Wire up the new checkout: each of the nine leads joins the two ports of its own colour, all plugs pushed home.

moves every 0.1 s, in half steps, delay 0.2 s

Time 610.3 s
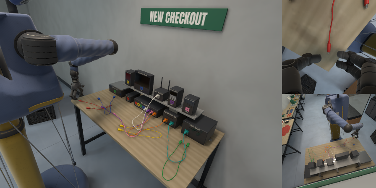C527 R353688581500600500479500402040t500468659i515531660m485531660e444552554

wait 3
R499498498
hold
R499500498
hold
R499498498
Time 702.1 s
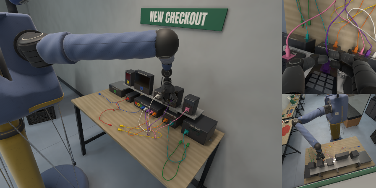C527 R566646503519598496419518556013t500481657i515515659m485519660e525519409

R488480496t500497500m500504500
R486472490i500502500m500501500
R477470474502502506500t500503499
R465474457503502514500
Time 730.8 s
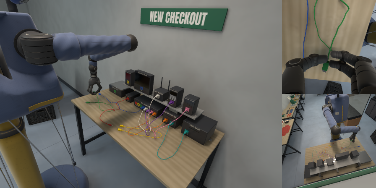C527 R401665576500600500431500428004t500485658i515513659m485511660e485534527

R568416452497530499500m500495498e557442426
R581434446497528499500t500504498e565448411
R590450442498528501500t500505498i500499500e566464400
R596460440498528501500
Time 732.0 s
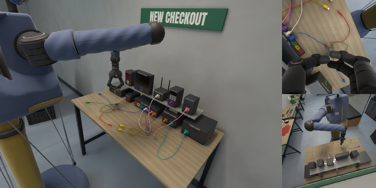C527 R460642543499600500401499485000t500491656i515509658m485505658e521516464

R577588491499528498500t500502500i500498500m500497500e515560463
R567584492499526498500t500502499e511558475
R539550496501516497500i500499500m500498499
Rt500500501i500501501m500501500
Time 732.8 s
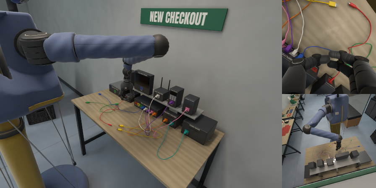C527 R479663540500600500400500508000t500491658i515508659m485506659e524529455

R489502510500510500500t500497499i500503500m500503500
R475506525500522500500t500487502i500513501m500514501
R461514541500538500500t500478502i500521501m500523501
R453518549500550500500t500479503i500519501m500521501
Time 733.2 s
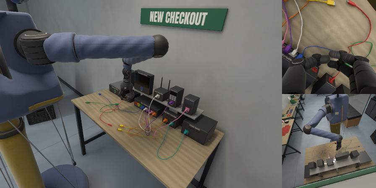C527 R477664543500600500401500516000t500488658i515512659m485509660e524531458

R450522553502556499500t500487501m500514500
R452524552501558497500e481532563
R455528549500558500500e480536559
R459536547500560500500t500500499e480546553
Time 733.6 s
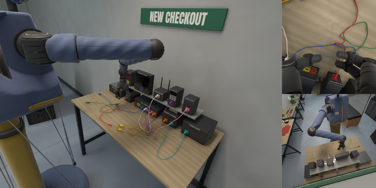C527 R467669554500600500415500553039t500468660i515530660m485530660e520537472

R463542542502558499500e481548544
R467544539502558499500t500500499
R473540532502560499500
R480534523502558499500
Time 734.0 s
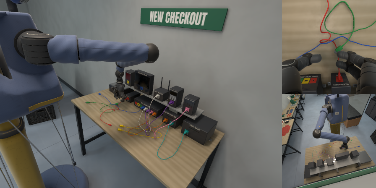C527 R459678563500600499447501585040t500468659i515530660m485531660e515547483

R486524515502558499500
R491516511502558499500e493532504
R494508506502558499500e497520499
R494502502500556500500
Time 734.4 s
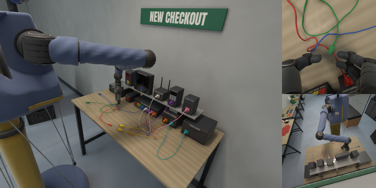C527 R457685567500600500488500599040t500468659i515530660m485531660e513556486

R496500499500538500500
R498498501
hold
R498496501500500500500
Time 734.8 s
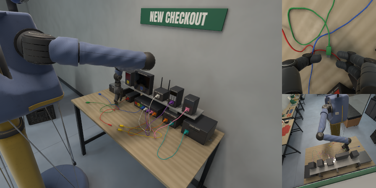C527 R456685568500600500517500599040t500468659i515530660m485531660e513558486

hold
R496498499t500503500i500497500m500497500
R482504502499498492500t500505500i500495500m500495500
R464512506499496484500t500505500i500495500m500495500e472490560
R452518508497496478500t500504500i500495500m500495500e458474588
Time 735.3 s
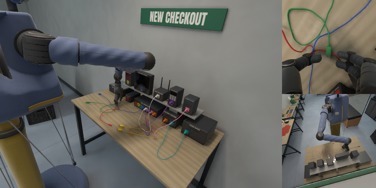C527 R455686568502600500516500599036t500470659i515528660m485529660e512559488

R454518507497496478500i500495500m500495500e450480590
R467520503497496484500t500502500i500496500m500495500
R487520500t500503500m500497500
R499518498t500500499m500499500
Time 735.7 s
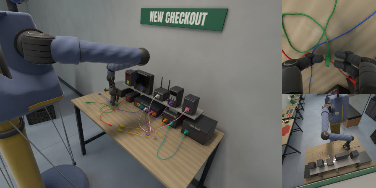C527 R447690569516599498513500599026t500474659i515523660m485523660e502555504

R499514498t500502499i500497499m500498499
R496510499t500501500i500499500m500499500
R496506501t500502499i500498499m500498499
Rt500502500i500501500m500501500
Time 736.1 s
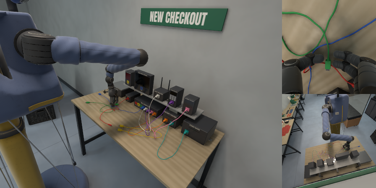C527 R447694569516599498513500599022t500476658i515520660m485521660e502558505

Rm500501500
R497498499
hold
hold
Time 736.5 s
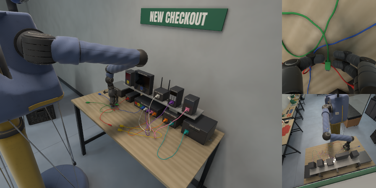C527 R447694569516599498513500599021t500478658i515521660m485521660e501558505

hold
R496498501t500505500i500495500m500495500
R496500501
R496500499i500495500
Rt500503500i500495500m500495500
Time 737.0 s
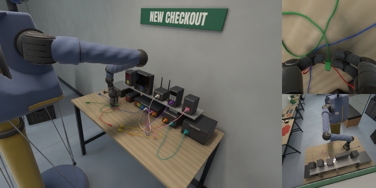C527 R447695569516599498513500599017t500480658i515519660m485519660e501559505

Rt500503500i500495500m500495500
Rt500503500i500495500m500495500
R498498501t500504500i500495500m500495500
Rt500504500i500495500m500495500
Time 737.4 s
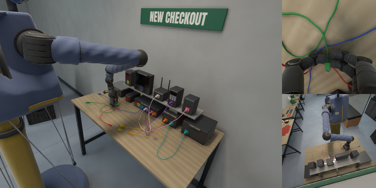C527 R447695569516599498513500599007t500484658i515513660m485513660e501559505

Rt500499500i500495500m500501500
Ri500495500m500501499
Ri500495500
Rt500502499i500500499m500498499
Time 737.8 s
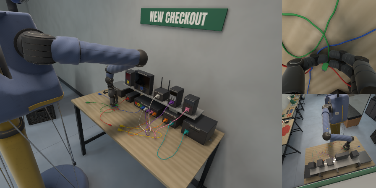C527 R447695569516599498513500599001t500485659i515508660m485511660e501559505

Rt500504498i500500499m500497499
Rt500506497i500499498m500495498
Rt500505498m500496499
hold
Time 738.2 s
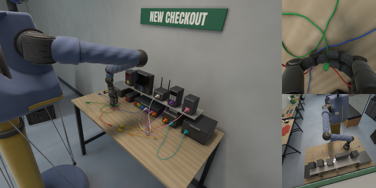C527 R447695569516599498513500599000t500485658i515506659m485511659e501559505

R497492499t500504498
R497484499501500502500t500504498m500496499
R500478500501500510500i500497499
R500474500504500518500
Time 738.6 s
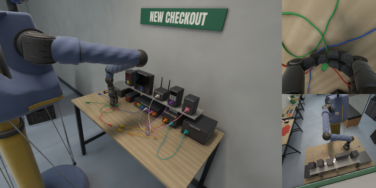C527 R447694569516599498513500599000t500487658i515506659m485510659e502558505

R500470500503500522500t500505498
R501470497503500520500t500503498i500498499m500498499
R500480500502500512500
hold
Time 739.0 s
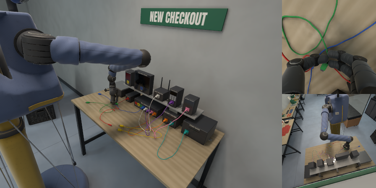C527 R447689569503600500513500599000t500487659i515505660m485509660e508557494

hold
hold
R498476488500498500500e508480491
R500454475500494500500
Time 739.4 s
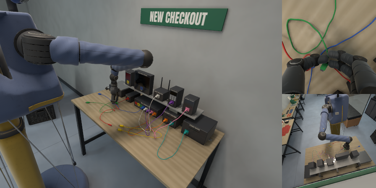C527 R447687569500600500513500599000t500487658i515505660m485509660e509556493

R502436461500490500500
R504434448498490501500
R514440428498492501500
R520458409498492501500e536468418
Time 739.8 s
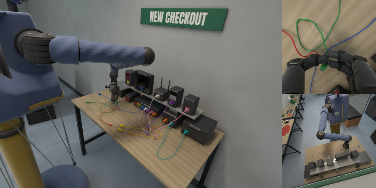C527 R448678563500600501508499600000t500487658i515505660m485509660e514548486

R525480397500490500500e535478408
R527500398500490500500
R525526403497490499500
R523546412497492499500
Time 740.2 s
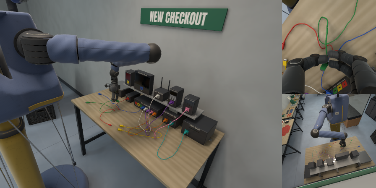C527 R453671543500600501501499600000t500487658i515505660m485509660e522544467

R516564429498492501500e511540433
R513570443498490501500e506538449
R511564456499490498500
R508554466499492498500
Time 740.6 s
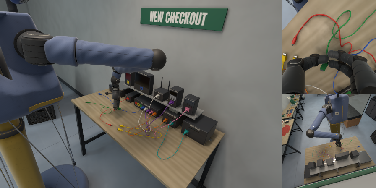C527 R458682525499600500494500600000t500487658i515505660m485509660e524551453

R504540480
R497528492500498500500
R497520499
R498514501
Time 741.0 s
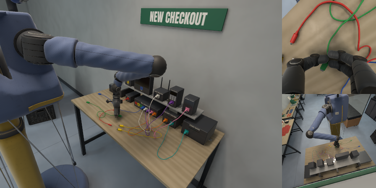C527 R460693519500600500490500599000t500487658i515505660m485509660e524557449

R498510501
R496506499
Rt500504498m500497499
Ri500497499
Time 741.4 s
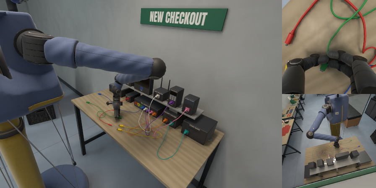C527 R460696519500600500489500599000t500487658i515505660m485509659e524559450

Rt500505498m500496499
hold
Ri500497498
Rt500499499i500504499m500502499
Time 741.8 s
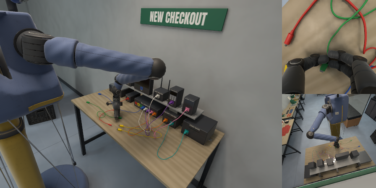C527 R460696519500600500489500599000t500488658i515505660m485509660e524559450

R498496501t500488500i500516500m500513500
Rt500481501i500522500m500516500
Rt500482502i500521501m500519501
R496492499
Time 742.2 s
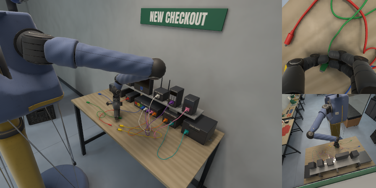C527 R460696519500600500489500599010t500482658i515513659m485515659e524559450

R496484499
R498476501e504482494
R500474500500502500500t500500499
R511476496500512500500
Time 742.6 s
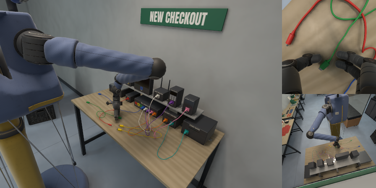C527 R460694519500600500489500599040t500467660i515530660m485530660e524557449

R525484492500520500500
R532488489500524500500
R533488491500526500500
R531486492500528500500
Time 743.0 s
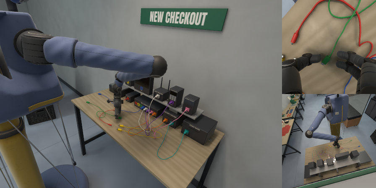C527 R464690518500600500499500600040t500468659i515530660m485531660e525554444

R525488494500526500500e504488473
R515492495499526498500e503496482
R506494498499524498500e502502487
R500496500500514500500
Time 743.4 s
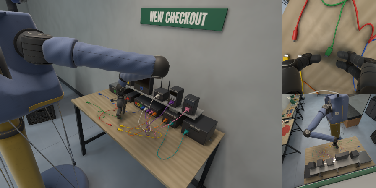C527 R470689517500600500519500598040t500468659i515530660m485531660e526553439

R498498501500504500500
hold
hold
R479506507500516500500t500505500i500495500m500495500
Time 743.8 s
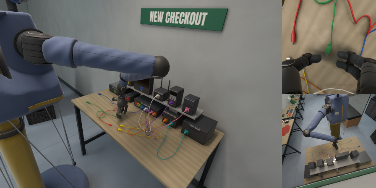C527 R471688517500600500528500596040t500468659i515530660m485531660e526553438

R461514517500532500500t500508500i500493500m500493500
R453518522500538500500t500506498i500496498m500495498
R458516520499536498500t500501500i500497500m500497500e494522538
R472518511499522498500t500501500i500495500m500495500
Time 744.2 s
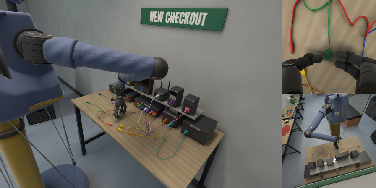C527 R465691520500600500546500589029t500474658i515525660m485525660e525558444

R487520504502508499500t500501501i500496501m500496501
R496518499t500503500i500496500m500496500
R499512498t500504500
R498508501t500506497i500495498m500495498
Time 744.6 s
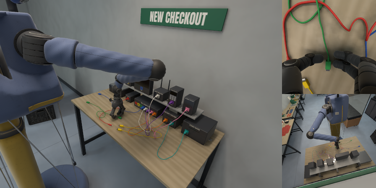C527 R461696521500600500555500583023t500475659i515521660m485521660e524561448

R496504501t500502500i500499500m500499500
R496500501t500503499i500496499m500496499
Rt500499501i500502501m500502501
Rt500499501
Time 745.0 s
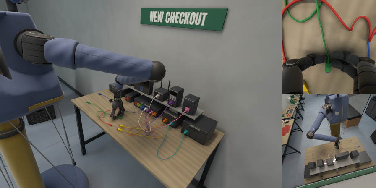C527 R461697521500600500555500584016t500479657i515518659m485518659e524562448

hold
Rt500498502
R500500500t500504501i500496501m500496501
R501498497
R503498497
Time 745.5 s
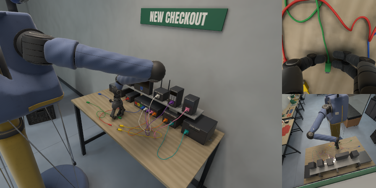C527 R461697521500600500555500584017t500479658i515519659m485519660e524562448

Rt500504500i500495500m500495500
Ri500495500m500495500
Rt500503500i500495500m500495500
Rt500498500i500495500m500501500
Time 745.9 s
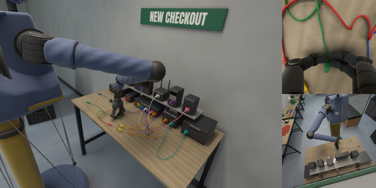C527 R462697521500600500555500584007t500484658i515514660m485514660e524562447

Ri500495500
Ri500495500
Ri500495500
Rt500501500i500500499m500499500
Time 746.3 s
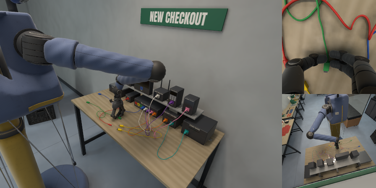C527 R462697521500600500555500584005t500483658i515508660m485514660e524562447

Rt500503499i500500499m500498499
Rt500505499i500499499m500496499
Rt500505498i500497499m500496498
R498496501
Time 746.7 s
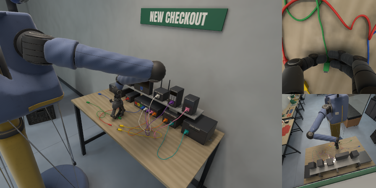C527 R462697521500600500555500584003t500484658i515506659m485514660e524562447

R498490501t500504498m500495498
R498484501m500496499
R496478499t500502499i500499500m500497499
R496474499
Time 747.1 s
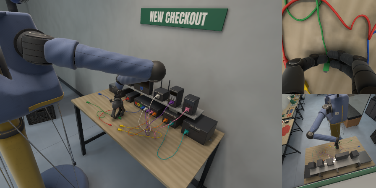C527 R462696521500600500555500584000t500486658i515504659m485513660e524561447

R498472501m500497499
R498478501t500502499e502484499
R497488499
hold
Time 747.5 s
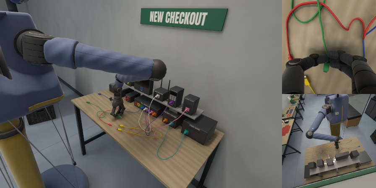C527 R462691521500600501555500584001t500486658i515504659m485513660e525558447

hold
hold
R503474503498476501500
R509450508500452500500
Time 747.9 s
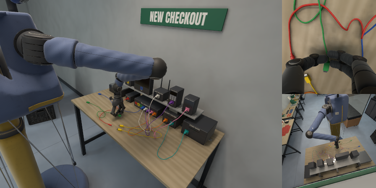C527 R462691521500600500555500584001t500486658i515504659m485513660e525558447

R516428511500444500500e507446489
R525420513499444498500t500503499e507438489
R552432529499444498500e505444490
R578458545498442501500t500504498i500498499m500496498e503458495
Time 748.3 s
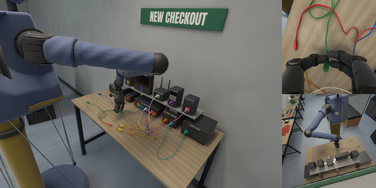C527 R466677523500600501519499598001t500486658i515505659m485513660e526547445

R591496556498442501500m500495498e500482506
R591528556500442500500t500505498i500497499e496502520
R573544543499444498500
R551544532501444497500
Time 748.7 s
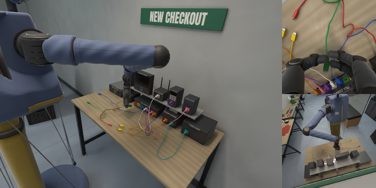C527 R485676534499600500476500597000t500486658i515504659m485513660e526542447

R529544518501442497500i500497498m500495498
R515540512501444497500e496512520
R517530520498456494500e493506536
R528520533497466491500e489502554
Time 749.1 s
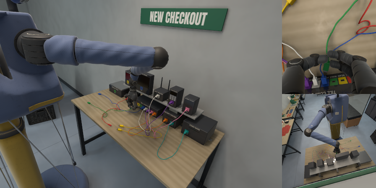C527 R493686539500600500438500578000t500486659i515504660m485513660e525544452

R525510532496472487500
R518504521496474487500
R511496515499484492500
R507498508t500503498i500498499m500496498
